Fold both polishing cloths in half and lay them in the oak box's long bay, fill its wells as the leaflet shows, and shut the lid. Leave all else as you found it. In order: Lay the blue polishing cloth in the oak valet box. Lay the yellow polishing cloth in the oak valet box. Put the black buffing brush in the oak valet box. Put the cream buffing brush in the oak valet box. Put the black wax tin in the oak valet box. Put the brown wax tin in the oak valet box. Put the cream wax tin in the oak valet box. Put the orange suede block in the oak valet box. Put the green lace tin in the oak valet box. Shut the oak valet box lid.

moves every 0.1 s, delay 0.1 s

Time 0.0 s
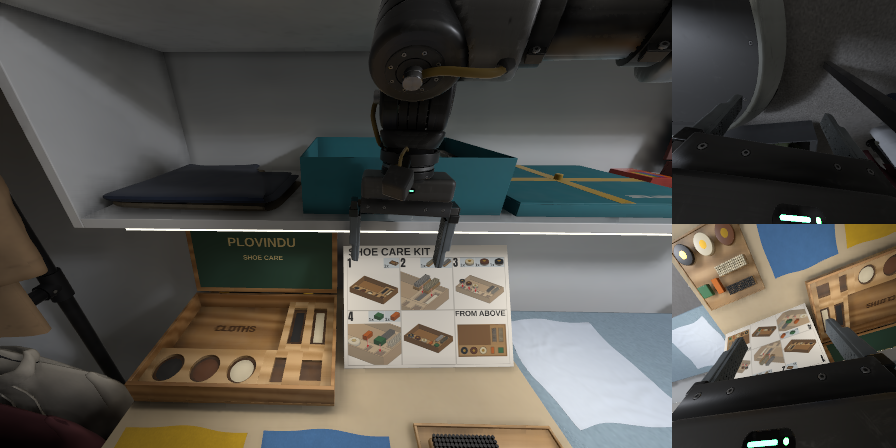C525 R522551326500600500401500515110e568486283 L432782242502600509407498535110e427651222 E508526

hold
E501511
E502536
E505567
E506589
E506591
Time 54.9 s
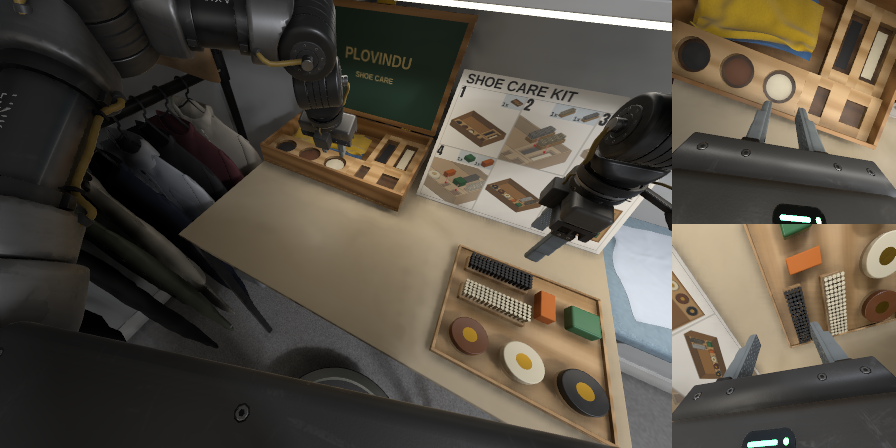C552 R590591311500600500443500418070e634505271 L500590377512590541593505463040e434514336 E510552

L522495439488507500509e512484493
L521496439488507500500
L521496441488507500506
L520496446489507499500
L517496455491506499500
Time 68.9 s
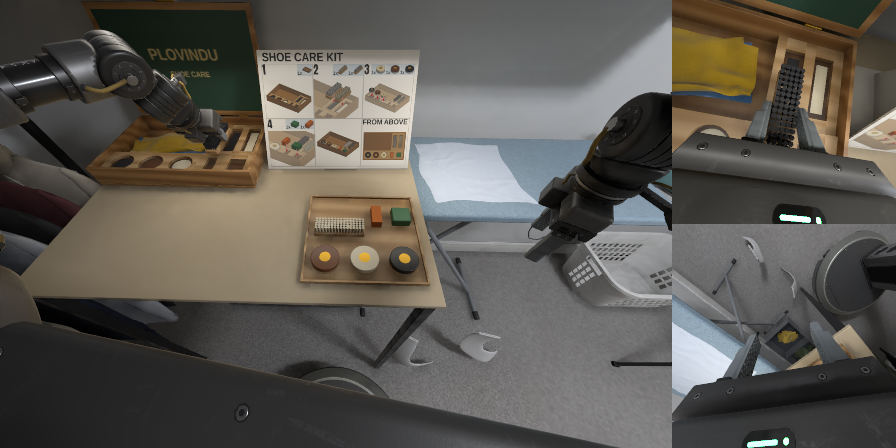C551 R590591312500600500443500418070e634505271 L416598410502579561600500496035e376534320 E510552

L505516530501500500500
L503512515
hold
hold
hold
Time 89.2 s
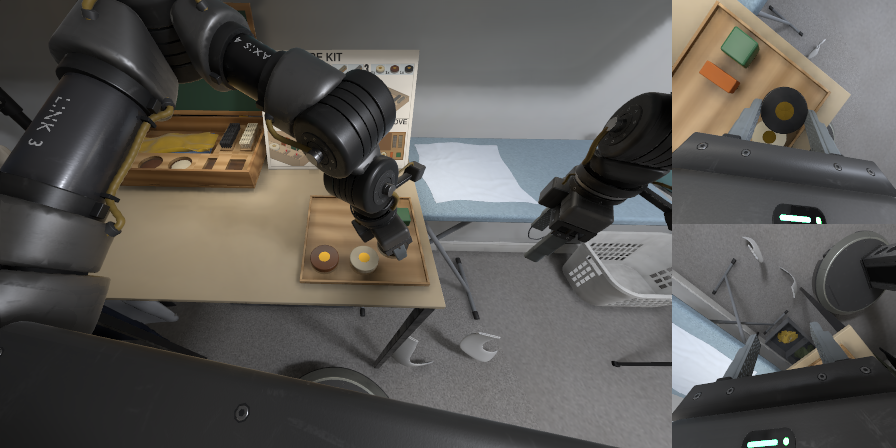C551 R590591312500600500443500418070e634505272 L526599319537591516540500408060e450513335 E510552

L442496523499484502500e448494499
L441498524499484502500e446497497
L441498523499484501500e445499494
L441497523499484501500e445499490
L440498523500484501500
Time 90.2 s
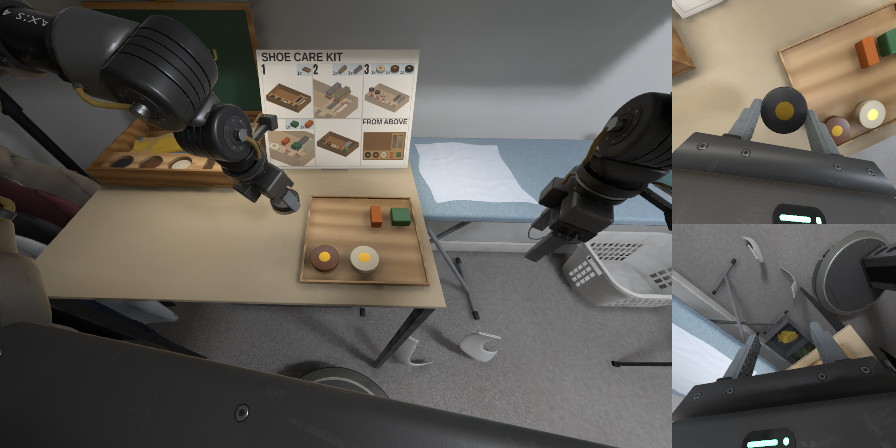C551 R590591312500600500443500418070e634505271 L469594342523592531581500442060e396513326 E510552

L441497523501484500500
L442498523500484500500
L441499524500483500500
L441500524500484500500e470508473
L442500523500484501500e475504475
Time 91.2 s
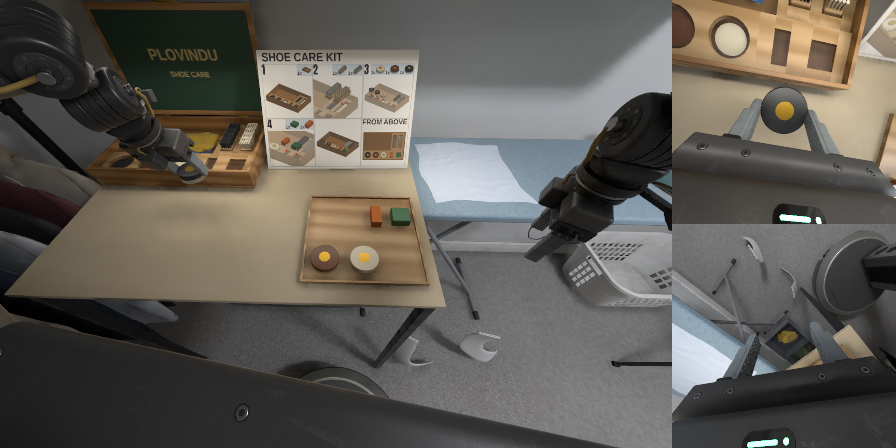C551 R590591312500600500443500418070e634505271 L411593366503593537600499493060e363524302 E510552

L442500524501483501500e494507494
L442500524501483501500e497505498
L442500524501484501500e499503500
L442500524501484501500
L442500524502484501500
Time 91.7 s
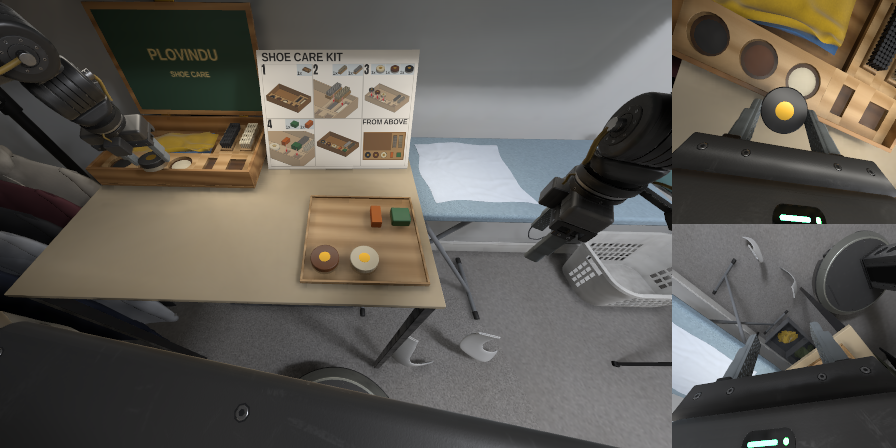C551 R590591312500600500443500418070e634505271 L382594378493593536598500521060e360527300 E510552

L442500525502484502500
L442501525502484502500
L445503523503485502500
L460514518503488502500
L477523511502493501500
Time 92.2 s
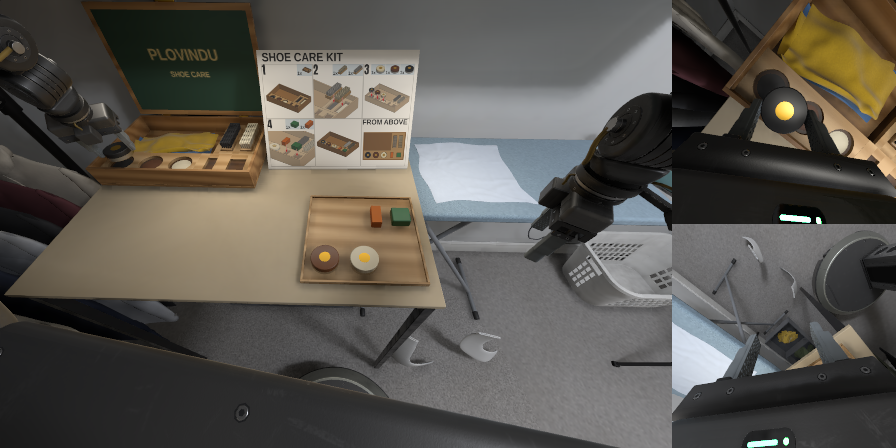C551 R590591312500600500443500418070e634505271 L353595389482592535589500546060e363528305 E510552

L491520505
L498508503
L501500501
hold
hold
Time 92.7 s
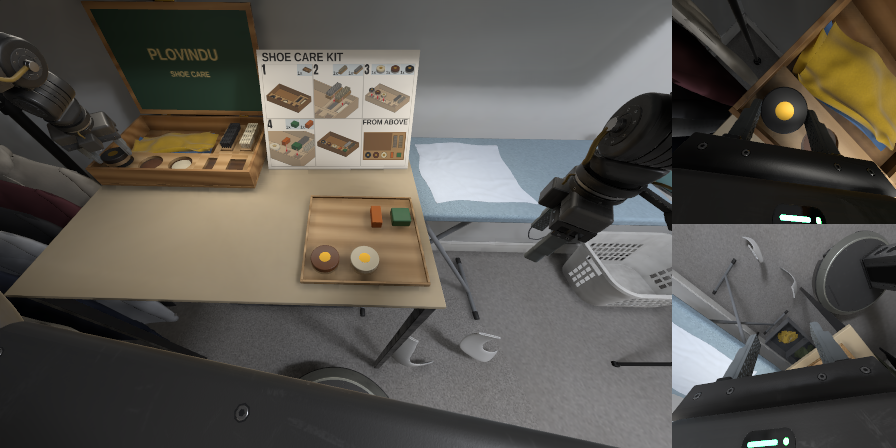C551 R590591312500600500443500418070e634505271 L347602392479591535586500551060e364532307 E510552

hold
L501502501
L502504500
L502506500
L501506500e498508499
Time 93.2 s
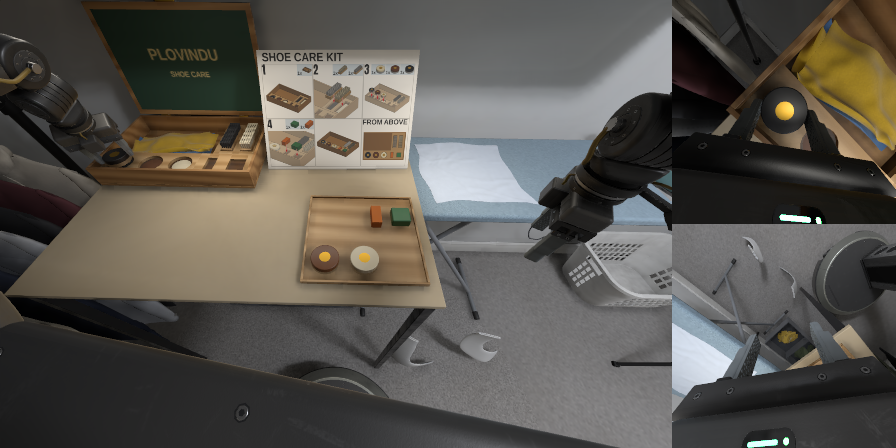C551 R590591312500600500443500418070e634505271 L348603392479591535586500551060e364532308 E510552

L500506500
L499505500
hold
L500501499
hold
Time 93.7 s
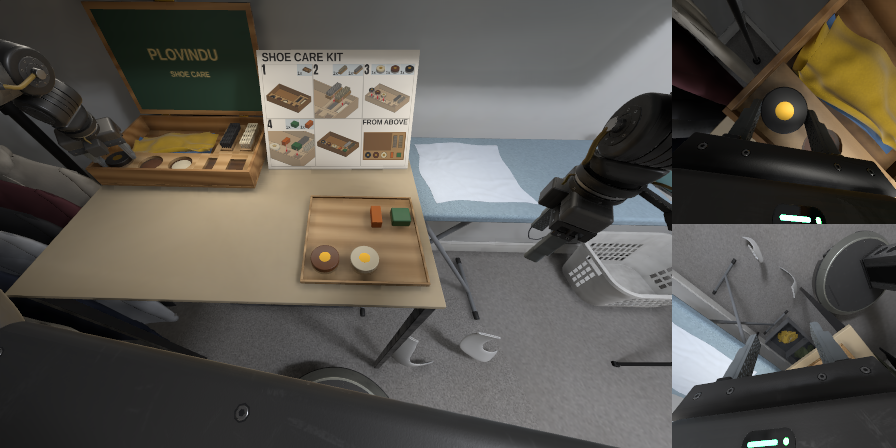C551 R590591312500600500443500418070e634505271 L347606392480591535586500551060e364535308 E510552

hold
hold
L500500500500500500510
L500500500500500500509
hold
hold
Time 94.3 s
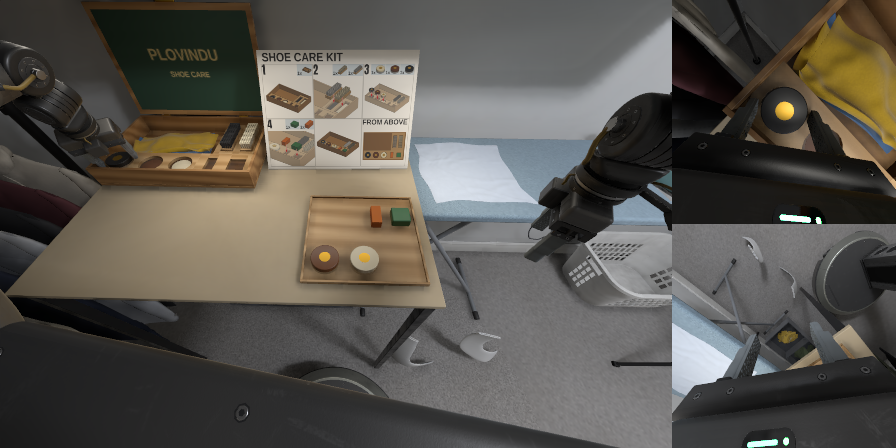C551 R590591312500600500443500418070e634505271 L347606392479591535586500551069e364535308 E510552

L503492499500501500500
L507477496499503501500
L518472490497507501500
L533482482495513502500
L544495477493518502503
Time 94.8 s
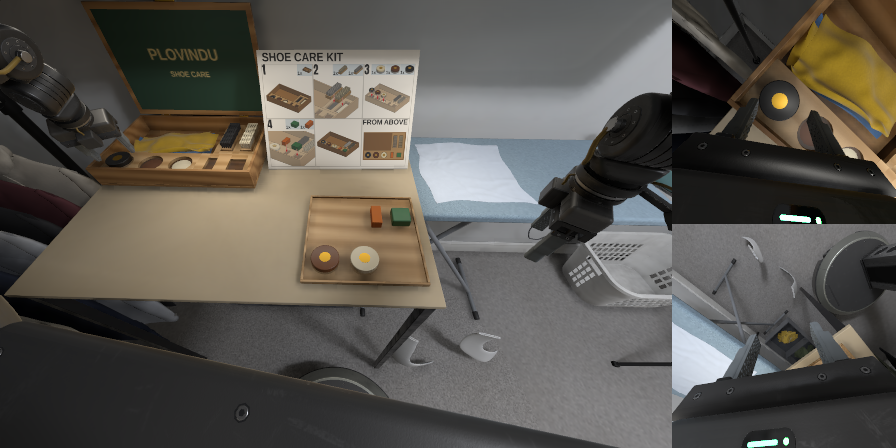C551 R590591312500600500443500418070e634505271 L352598390481592534589502546069e363532306 E510552

L548501475492520502500
L548501475492520501500
L548501475493520501500e500489496
L549501474493521501500e501486496
L549500474494521501500e503488499
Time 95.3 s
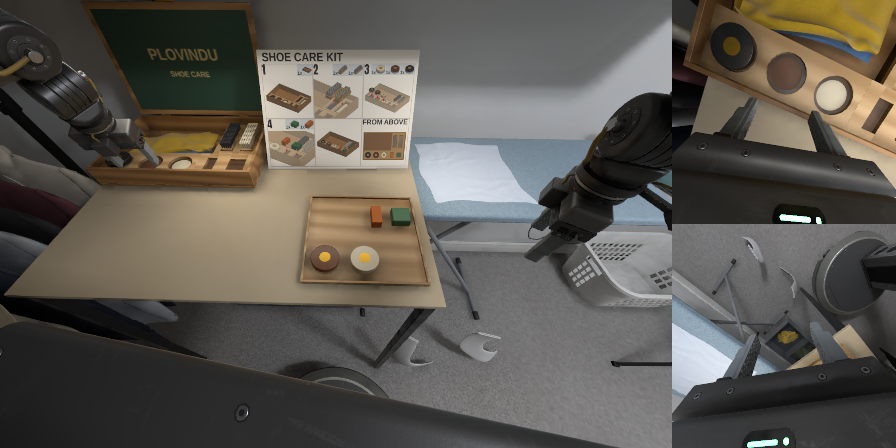C552 R590591311500600500443500418070e634505271 L375598377488595529599509513072e361529302 E510552

L549500474494521500500e504490501
L549501474494521500503e505491503
L550501474494521499500e507490505
L550501474495521499500e510485506
L549500474495521499500e511485507
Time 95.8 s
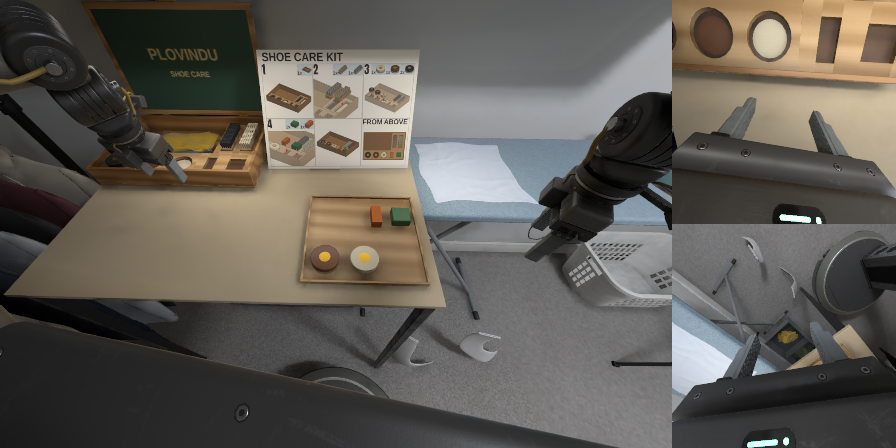C551 R590591312500600500443500418070e634505271 L399598365496597523597509478075e363524303 E510552

L550500473495522499500e512487509
L549500474496521499500e513491511
L549500474496521498500e515490512
L549500475497521498503
L550501474497522498500
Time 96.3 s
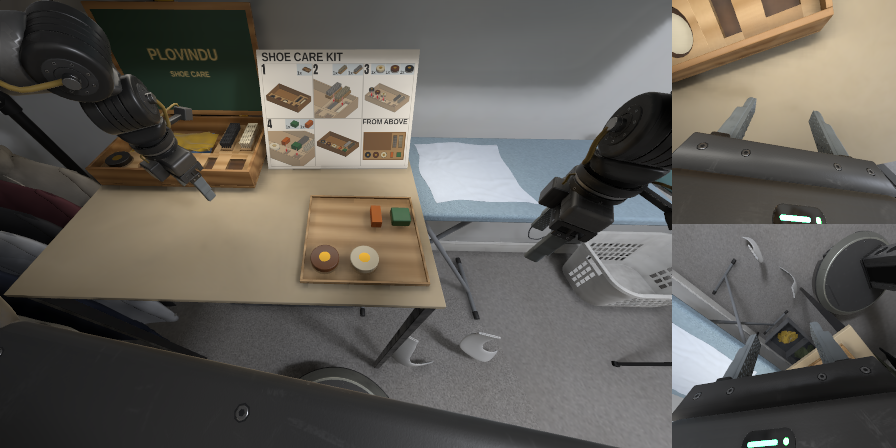C551 R590591312500600500443500418070e634505271 L422598352504598517583506445075e369518307 E510552

L550500474497522498504
L549500474497521497500
L549500474498521497500e523489516
L549501474499521497500e527491518
L549500474499522497500e529491518
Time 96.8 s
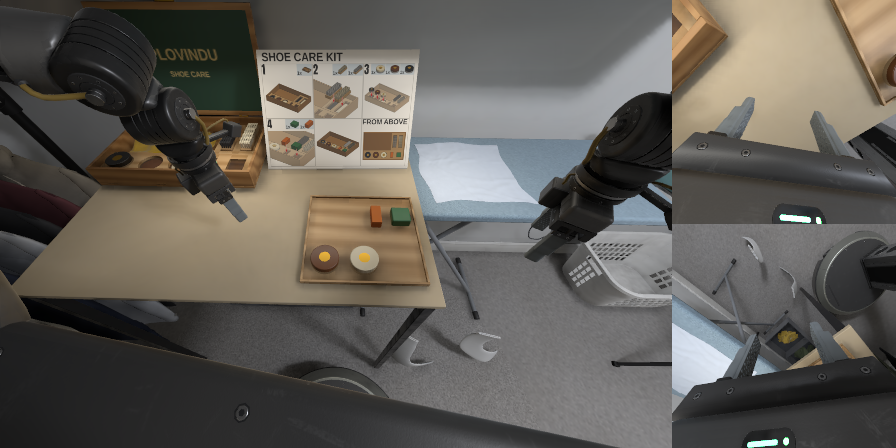C551 R590591312500600500443500418070e634505271 L446598339512599511558502418079e380513315 E510552

L550500474499522496503e530493518
L548500474499521496500e532493517
L548500474500521496500e534495518
L548499474500521495500e537495516
L549499475501521495500
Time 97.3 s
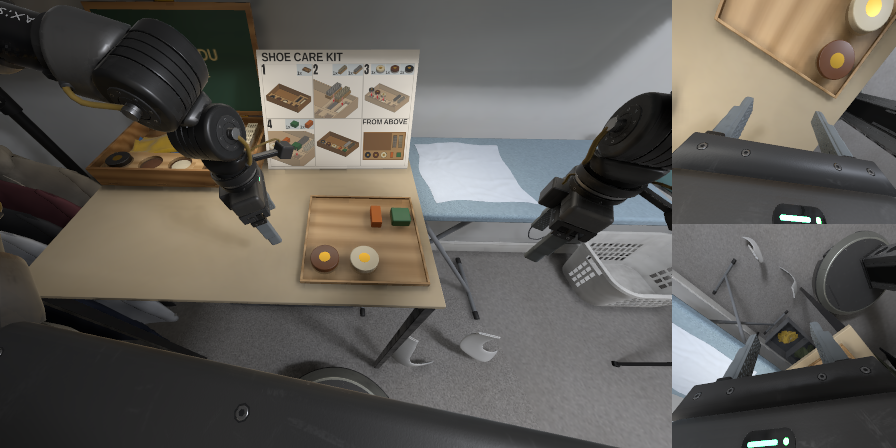C551 R590591312500600500443500418070e634505271 L470598327521598505525499403082e396509324 E510552

L545500476501519495500
L540500478501517496503
L529499484501512497500
L515499492500506498500
hold
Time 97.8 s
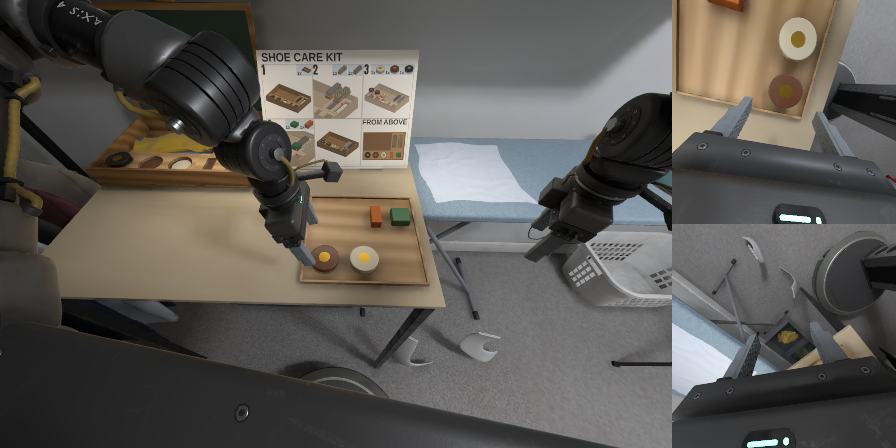C551 R590591312500600500443500418070e634505271 L489598317527596500497500400085e414508331 E510552

hold
hold
hold
hold
L505511500
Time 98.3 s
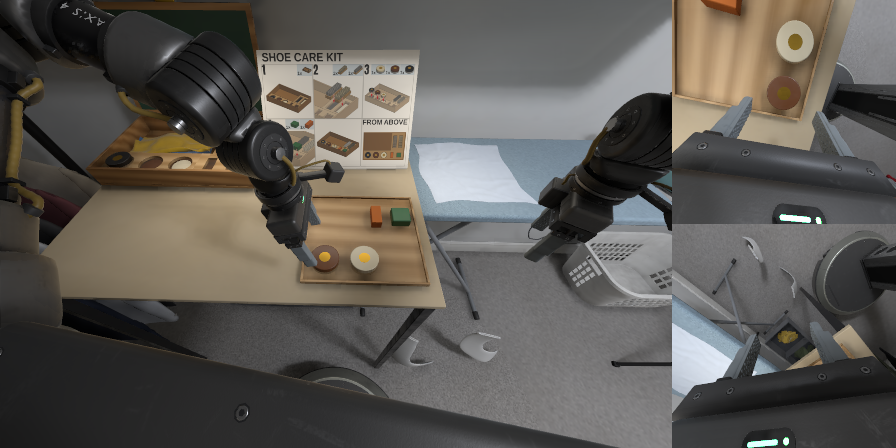C551 R590591312500600500443500418070e634505271 L489598316527596499497500400085e414508331 E510552

L509522500
L511531501e520522514
L509531501e518522512
L506528500e513520510
L503521499
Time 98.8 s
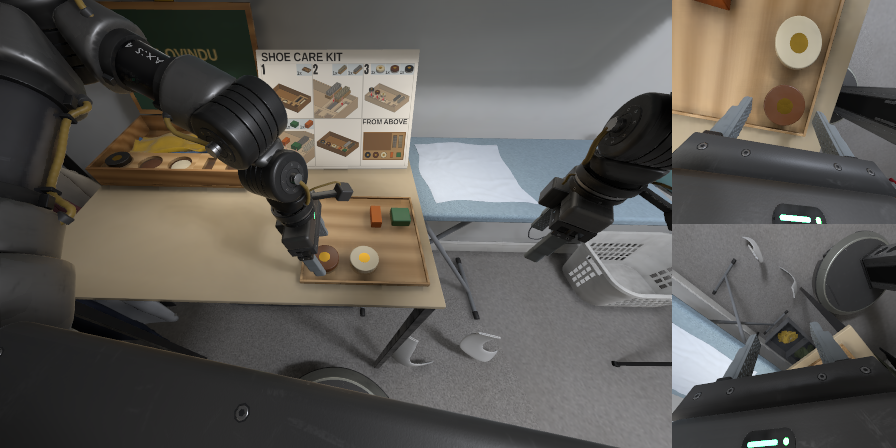C552 R590591311500600500443500418070e634505271 L493609317527596499497500400085e421516335 E510552

L501512500
L500505500
hold
L500500499500500500467
hold
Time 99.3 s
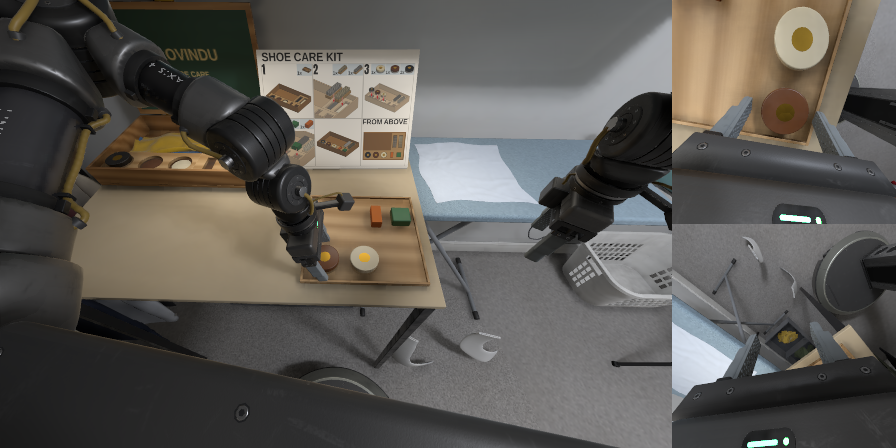C551 R590591312500600500443500418070e634505271 L494614317527596499497500400085e423520338 E510552

hold
hold
hold
hold
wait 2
L495483503500499500500
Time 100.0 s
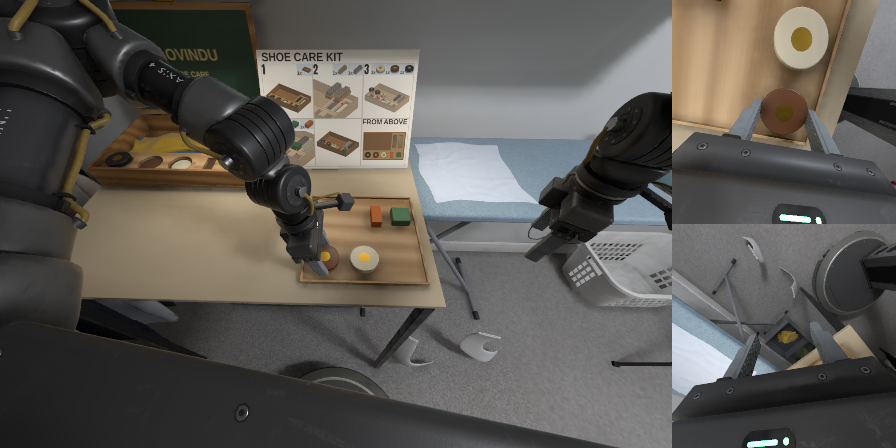C551 R590591312500600500443500418070e634505271 L494614317527596499497500400060e423520338 E510552

L489466507500496500500
L478455513501492500500
L468460517500489501500
L458473524500486501500e450484476
L452486529499483501500e448496477
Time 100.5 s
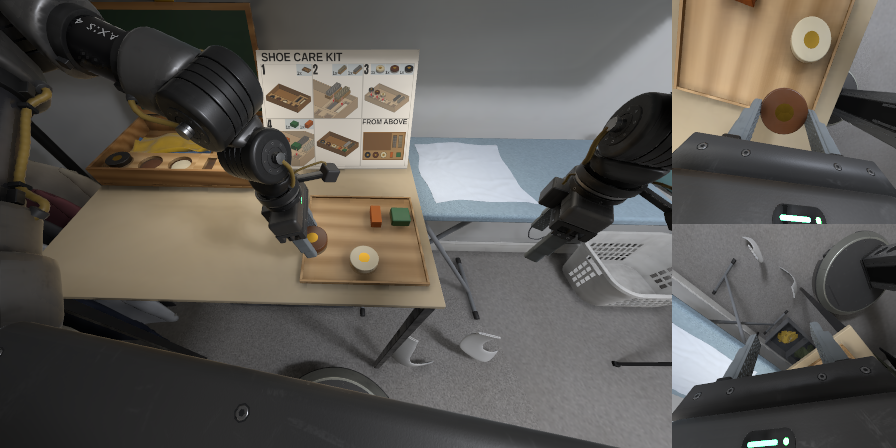C551 R590591312500600500443500418070e634505272 L486599321527596502506501400060e411510331 E510552

L448495531500481501500e449503477
L448497531500481501500
L448496531500481501500
L448496531500481501500
L448497530501481501500
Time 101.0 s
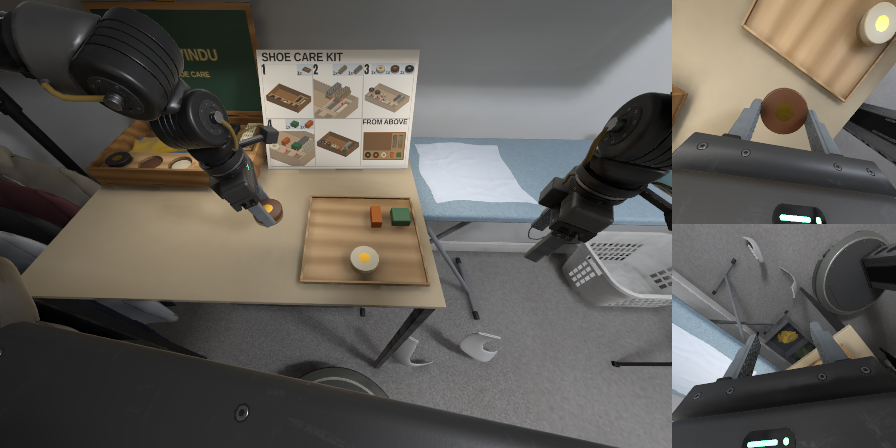C551 R590591312500600500443500418070e634505271 L461595336525596509536500407060e386512319 E510552

L447497531501481500500e467511476
L447497531500481500500e471510477
L447497531500481500500e476511480
L448499531500481501500e481511484
L448499531501481501500e485508486
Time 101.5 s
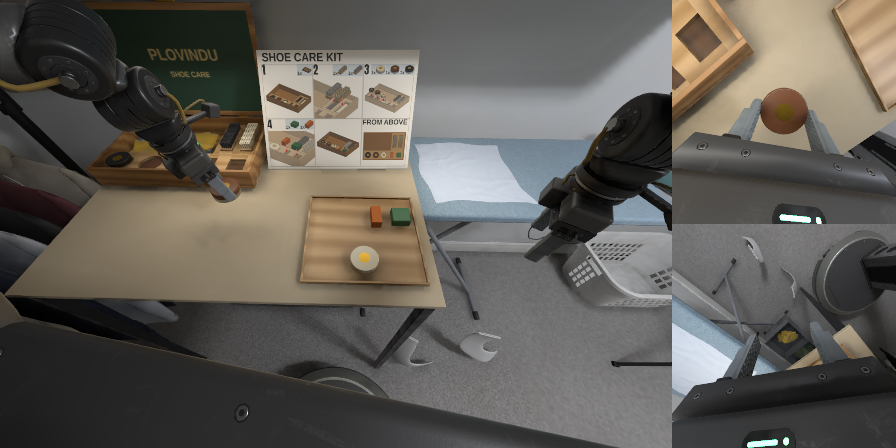C551 R590591312500600500443500418070e634505271 L436594351521596516564499423060e370518308 E510552

L448500532500481501500
L448500531500482501500
L447501531500481501500
L447501532501481501500
L448502531501481501500
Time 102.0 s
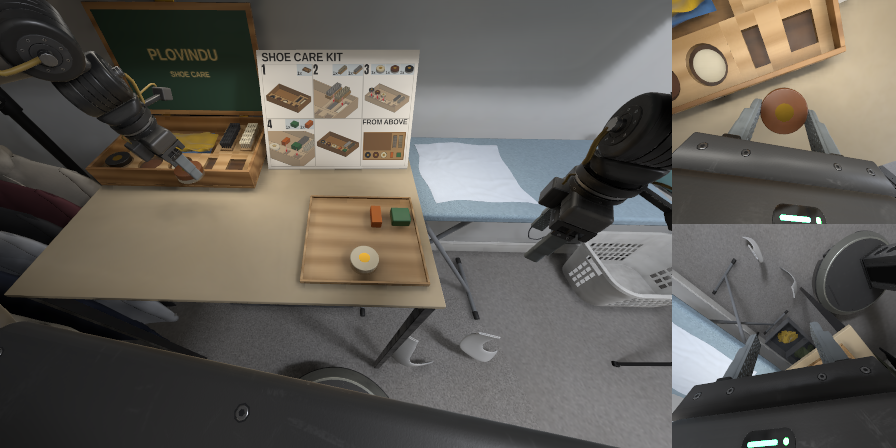C551 R590591312500600500443500418070e634505271 L410594367514597521585499447060e364522303 E510552

L448501532501481501500e504500505
L448501532501481501500e507498508
L448500533501481501500
L449502532502481501500
L451505530502482501500
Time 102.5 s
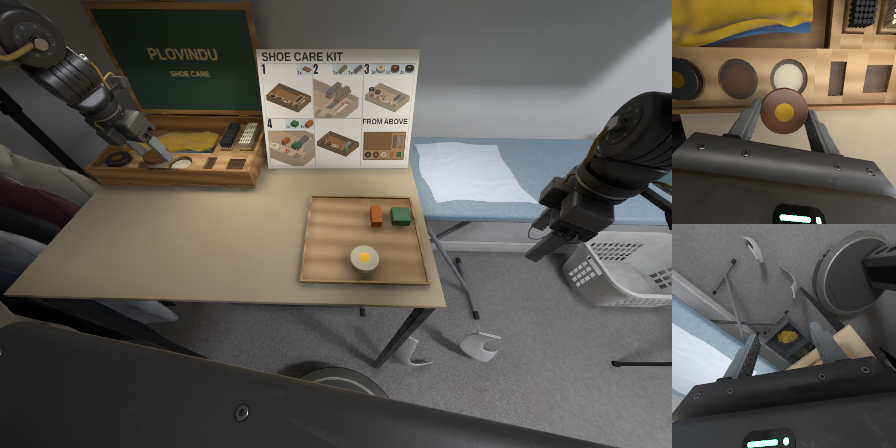C551 R590591312500600500443500418070e634505271 L384594382507597525597499477060e365523305 E510552

L464515522502487501500
L480523514501493501500
L492520506501497501500
hold
hold
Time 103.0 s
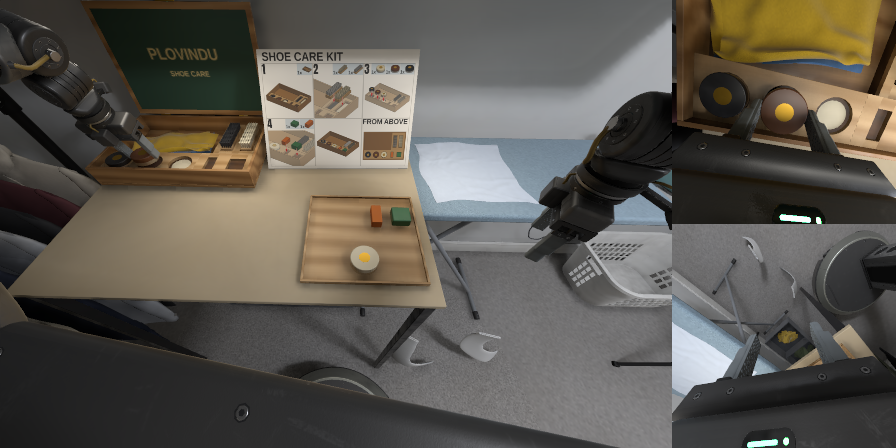C552 R590591311500600500443500418070e634505271 L368602391501596527600500496060e369528311 E510552

hold
hold
hold
L501502501
L501504501
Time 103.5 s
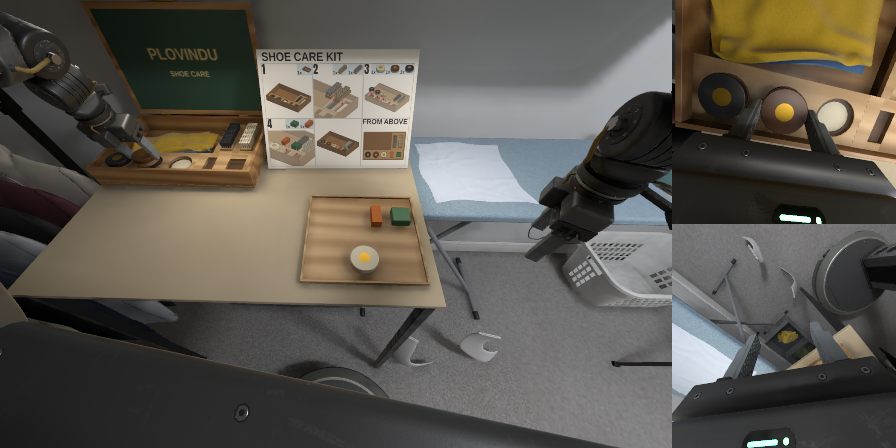C552 R590591312500600500443500418070e634505271 L368602391501596528600500496060e368528311 E510552

L501506501
L501506500
L501507500
L500506500
hold
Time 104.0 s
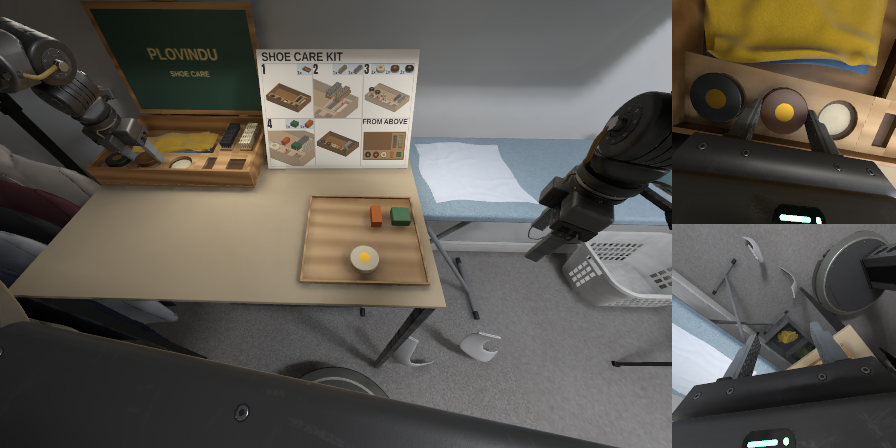C551 R590591312500600500443500418070e634505271 L369605392501596528600500496060e369529312 E510552

hold
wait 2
L500500499500500500510
L500500499500500500509
hold
hold
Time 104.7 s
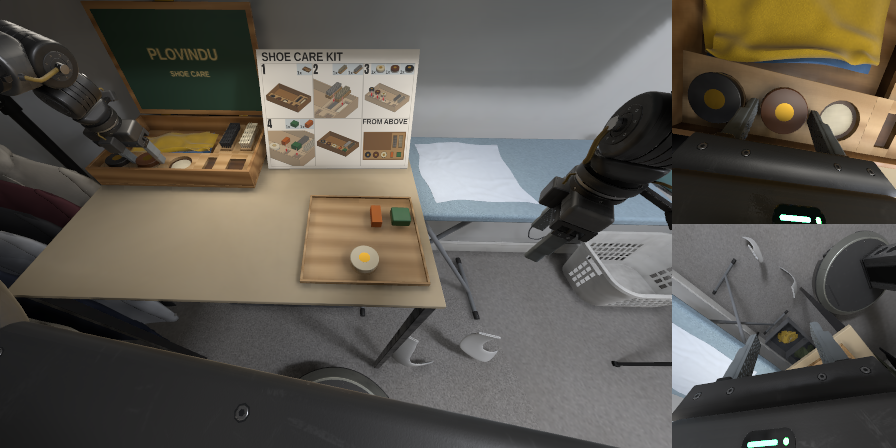C551 R590591312500600500443500418070e634505271 L369606392501596528600500496070e368530312 E510552

L501497500
L504484498500501500500
L511472494499504500500
L528475485499509499500
L544488476498514499500
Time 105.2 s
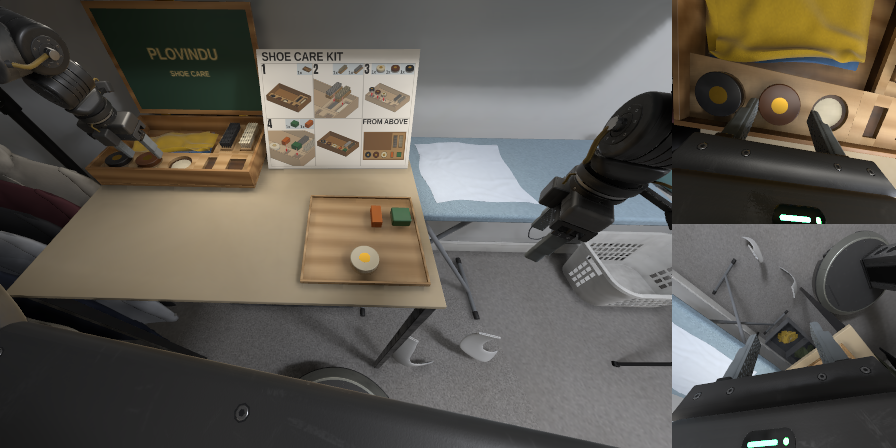C552 R590591311500600500443500418070e634505271 L372599390502596527600500493069e368527310 E510552

L553498471497517498503
L555501470497518498500
L555501471498519498500
L556501470498519497500
L556500470498518497500
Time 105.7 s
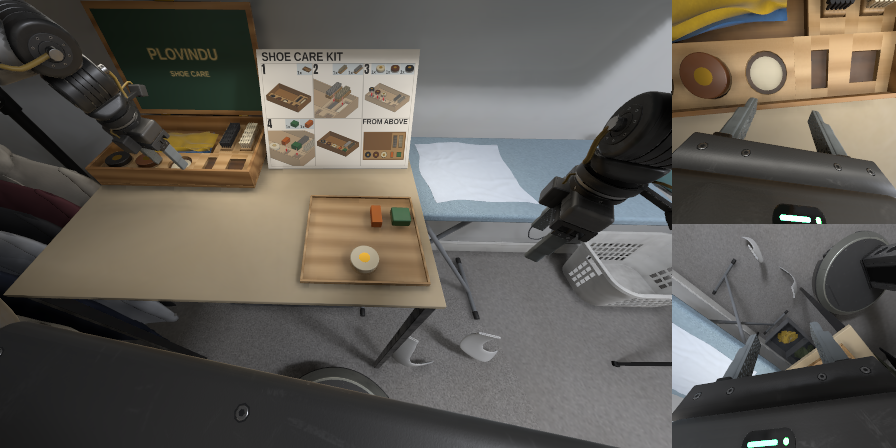C552 R590591311500600500443500418070e634505271 L397597376511597522593497464072e365526306 E510552

L556500470499518497503
L556500470500518496500
L556501470500518496500
L556500470500518496500e509495509
L557500470500519496500e511493511
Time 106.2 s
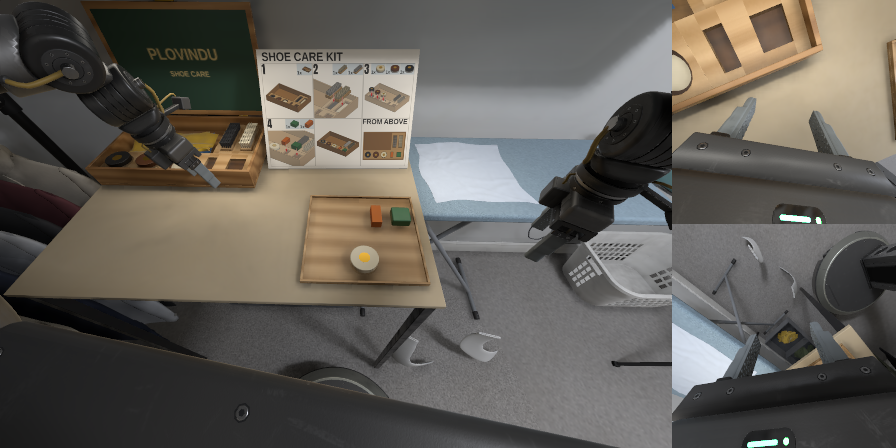C551 R590591312500600500443500418070e634505271 L424597362522596517578493438075e365526307 E510552

L557500470500518495500e513495513
L557501469501518495503e516496515
L557500470502518495500e519495517
L556500470502518495505e522495519
L556499470502518495500e525496521
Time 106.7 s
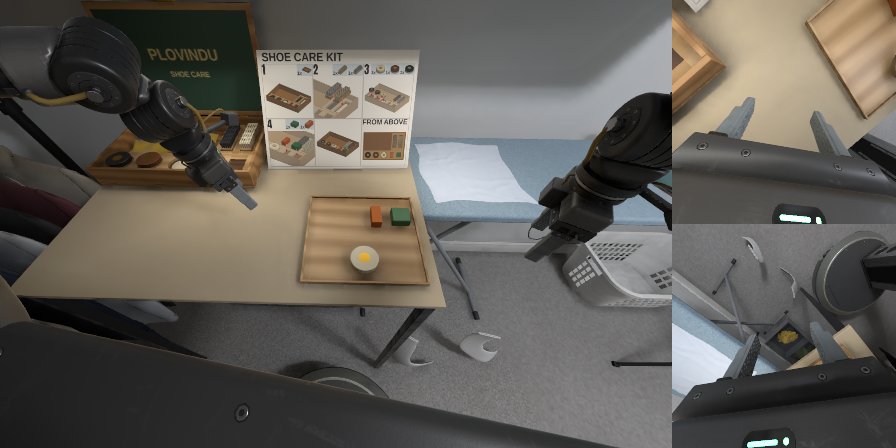C551 R590591312500600500443500418070e634505271 L451597347532594511556491417080e373523313 E510552

L557500469502518495500e528497523
L556499470503517494500e531496522
L556500470503517494500e535496523
L556499470504517494500e538497523
L556499470504517494503e542499523
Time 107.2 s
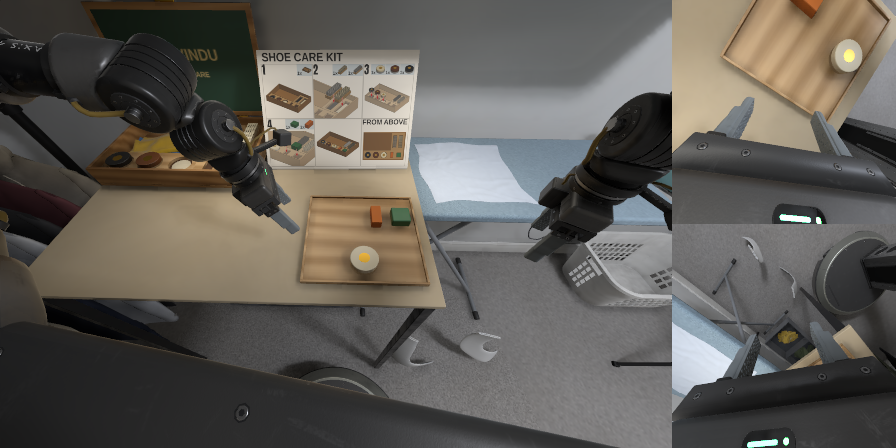C551 R590591312500600500443500418070e634505271 L479597332542591505528492404080e388520324 E510552

L556499470505517493500e544501522
L554499471505516493504e545501520
L549499473505515494500e544501517
L540499478504512495500e538501512
L525499487502507497500
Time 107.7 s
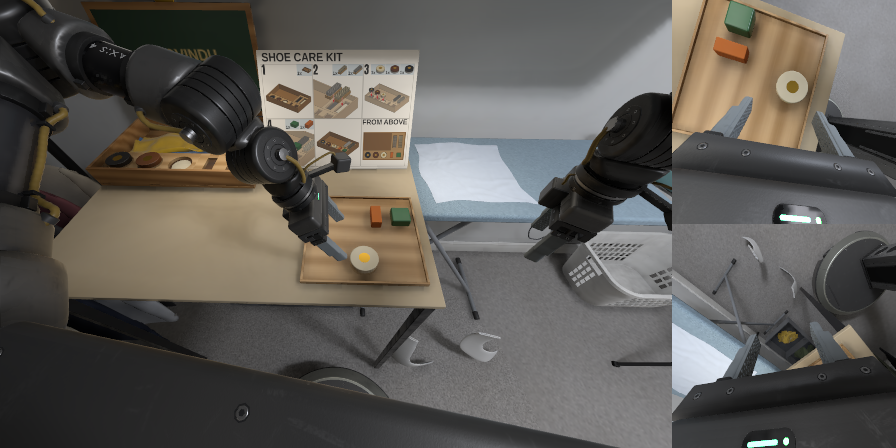C551 R590591312500600500443500418070e634505271 L505597318551586499500499400084e410520335 E510552

hold
hold
L499500500500500499500
hold
hold
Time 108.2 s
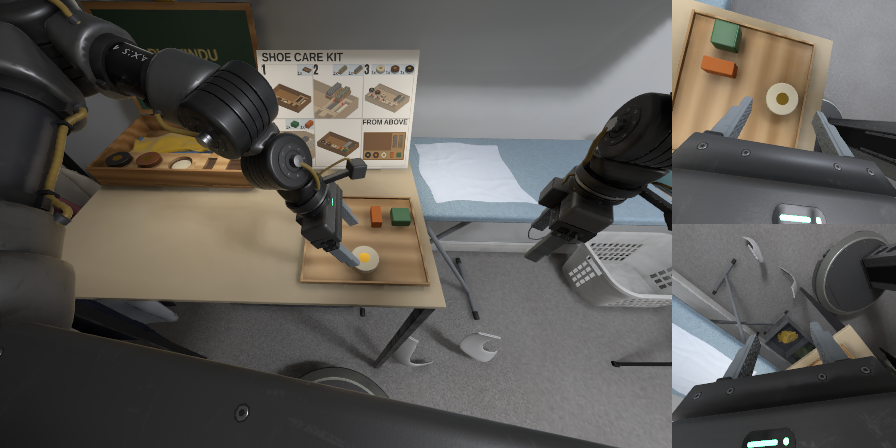C551 R590591312500600500443500418070e634505271 L509597316553585498497500400084e416520336 E510552

L506511500
L511522500
L514531500
L514531501
L509528500
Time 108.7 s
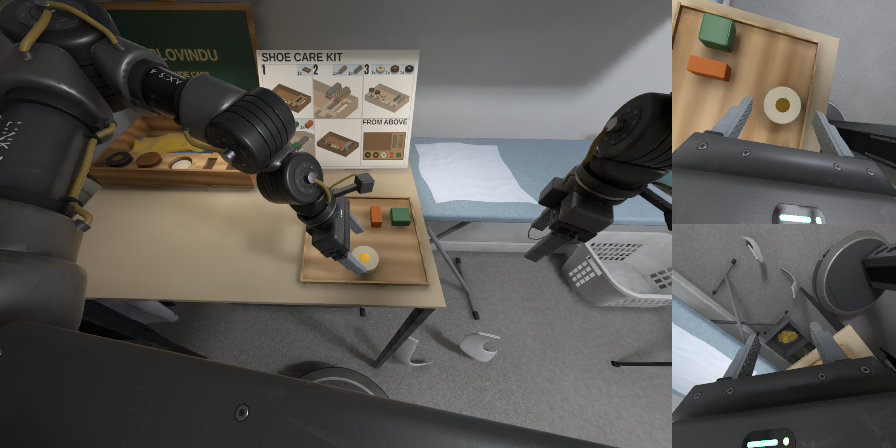C551 R590591312500600500443500418070e634505271 L513606316553585498496500400084e421526339 E510552

L504522500
L501513500
hold
L500500500
L500499500500500500468
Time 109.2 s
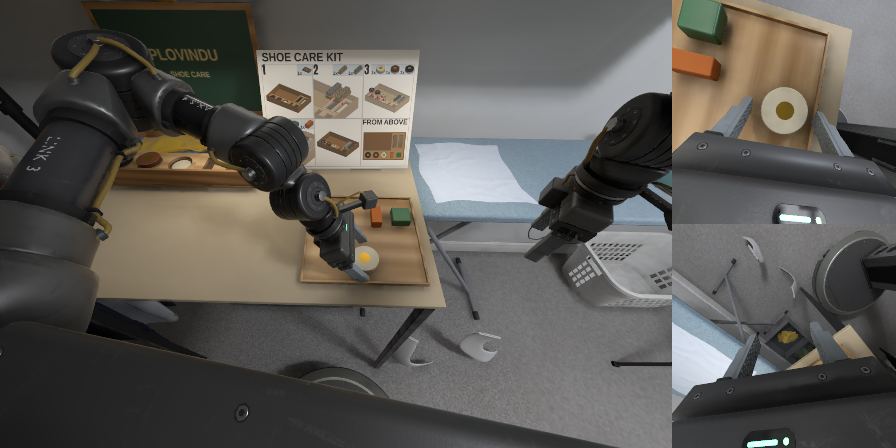C551 R590591312500600500443500418070e634505271 L515613316553585498496500400084e425535341 E510552

hold
hold
hold
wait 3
L500500499500500500490
hold
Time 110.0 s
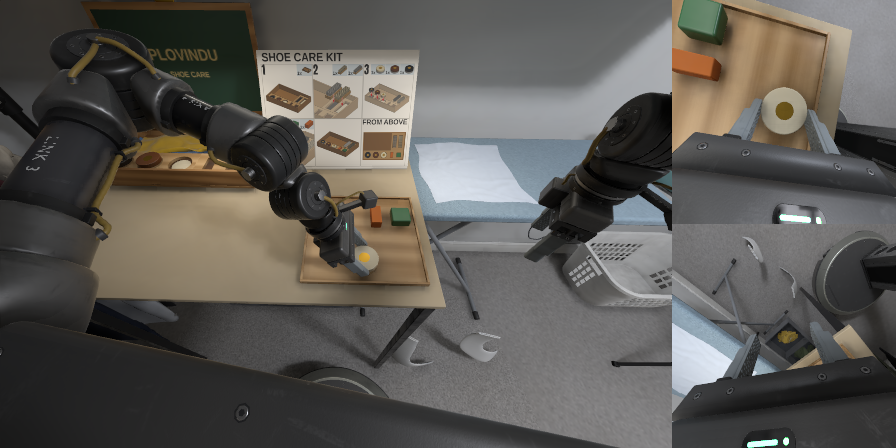C551 R590591312500600500443500418070e634505271 L515613316553585498496500400059e424535341 E510552

hold
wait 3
L495483503500499500500e495481495
L489466507500498500500
L478456513501495500500
L468460517500493501500
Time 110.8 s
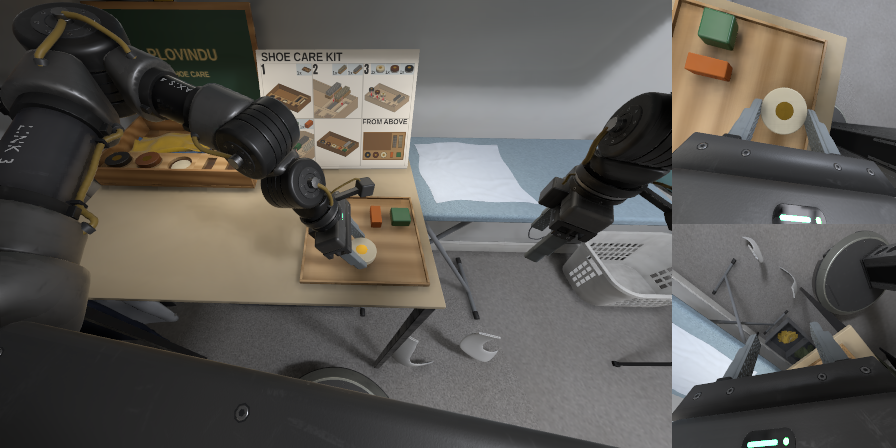C552 R590591311500600500443500418070e634505271 L512605317553585499498500400059e422528340 E510552

L458473524500490501500
L452486529499488501500
L448495531500487501500e445502478
L448496531500488501500e447502475
L448496530500488501500e450505473
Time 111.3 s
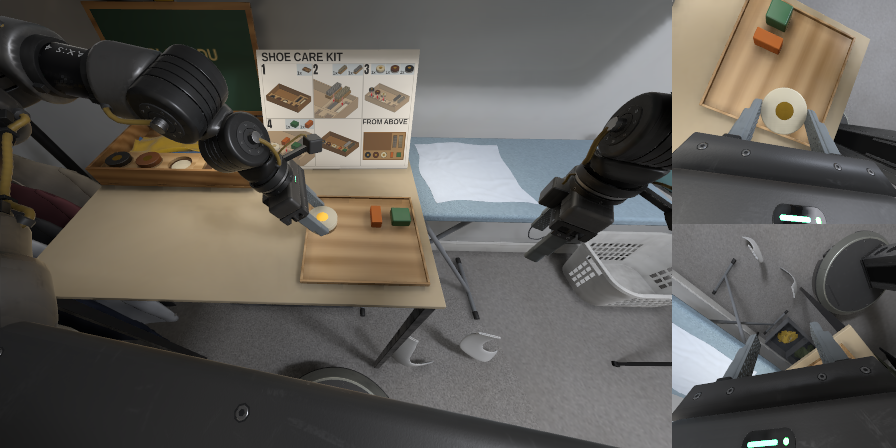C552 R590591311500600500443500418070e634505271 L490595331551585509517500401059e398521330 E510552

L448496530500487500500e453508471
L448497530500487500500e457511471
L447497531500488500500e461510470
L448498531500488500500
L448498531500487501500
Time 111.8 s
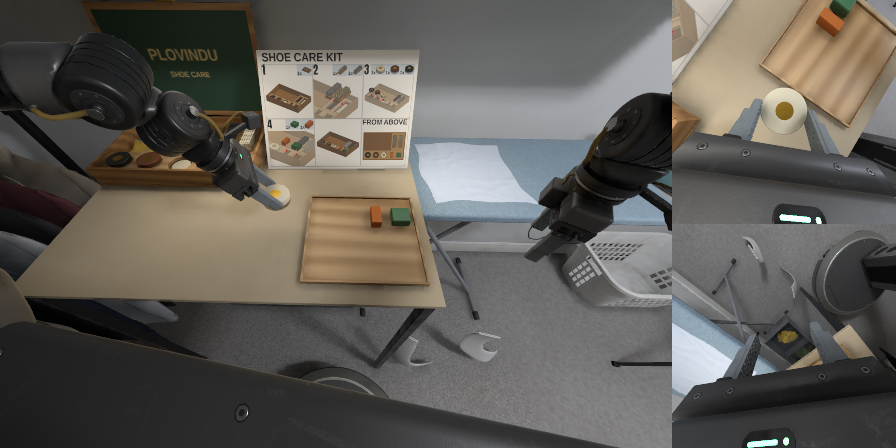C551 R590591312500600500443500418070e634505271 L465593346549585519537499407059e374525316 E510552

L448499531500487501500
L448499530500487501500
L447500531501487500500
L447500531501487500500e485507481
L447501531500487501500e488503484
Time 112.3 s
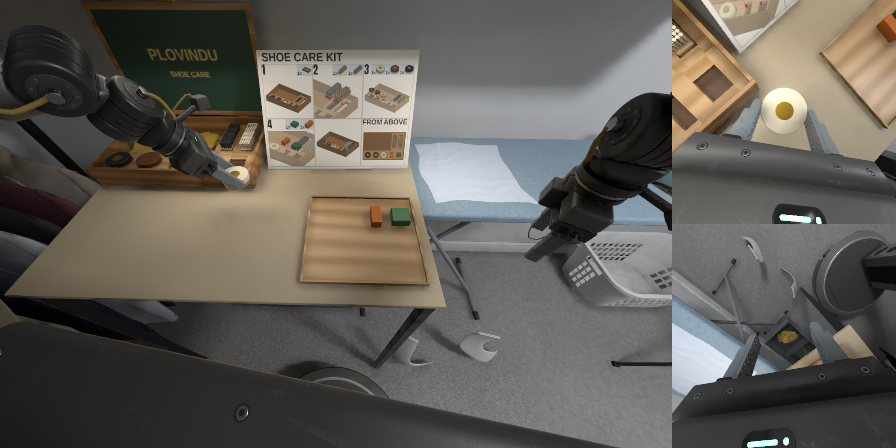C551 R590591312500600500443500418070e634505271 L439593361543585529556500417059e362531304 E510552

L448500531500487501500
L449501531500487501500
L448501531500487500500
L448501532501487500500
L447501532501487500500
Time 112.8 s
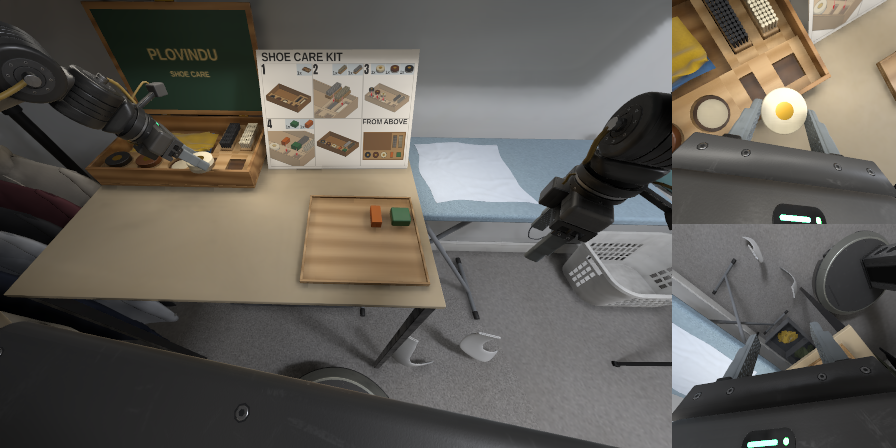C551 R590591312500600500443500418070e634505271 L413593377536586537573499431059e357534298 E510552

L448502531501488500500
L451505529501488500500
L465515522502491500500
L480524513502495501500e500507502
L492520505501498501500e500504501
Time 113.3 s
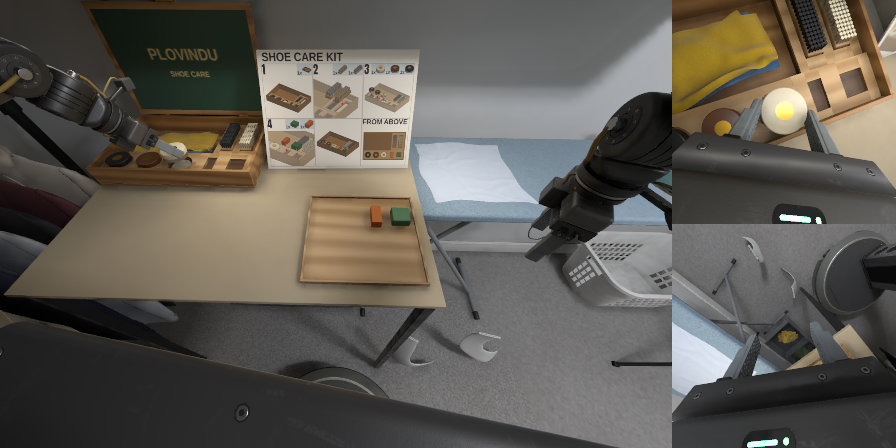C551 R590591312500600500443500418070e634505271 L391598390529585544584499446059e357536299 E510552

L498509501500499500500
hold
hold
hold
hold
L501502501
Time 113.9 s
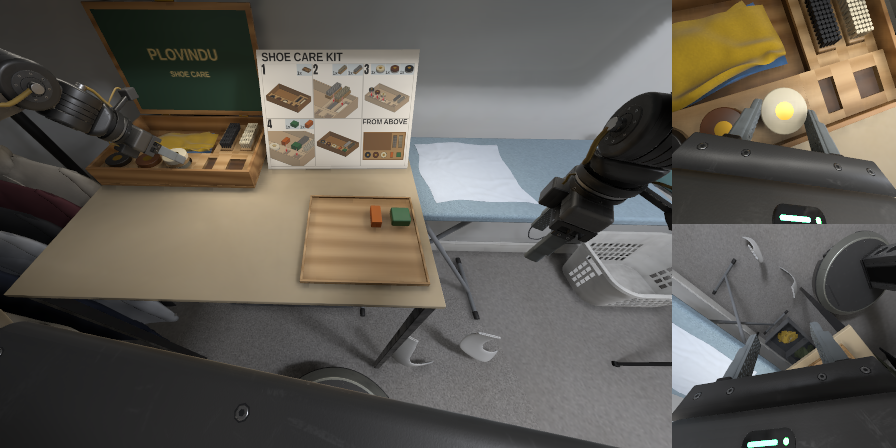C551 R590591312500600500443500418070e634505271 L390601391528585545585500447059e357537299 E510552

L501504501
L501505500
L500506500
L500506499
L500506500
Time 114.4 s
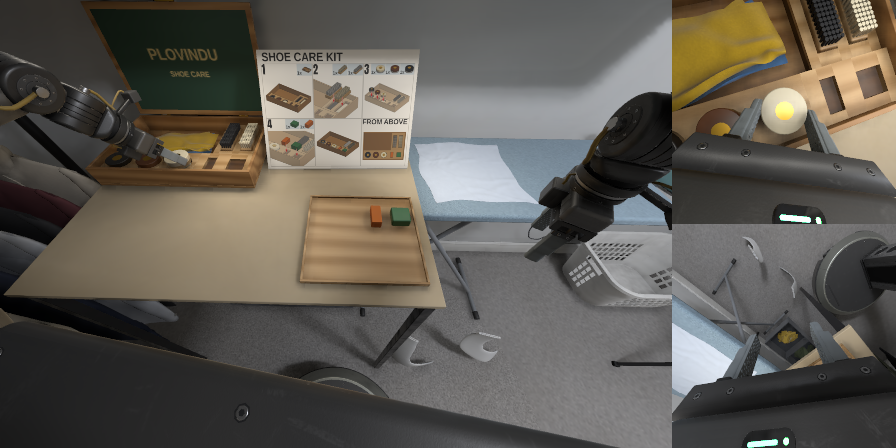C551 R590591312500600500443500418070e634505271 L390603391528585545585500447059e357538299 E510552

hold
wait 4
L500500499500500500510
hold
hold
hold
